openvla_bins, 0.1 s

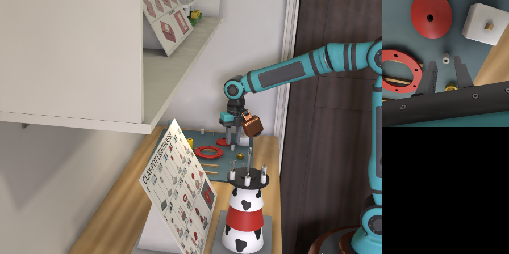R 170 54 1892, -3 93 37, 94 -10 34, 30. Camera 1557, 3 -93 -37

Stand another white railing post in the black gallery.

128 132 129 128 128 128 70
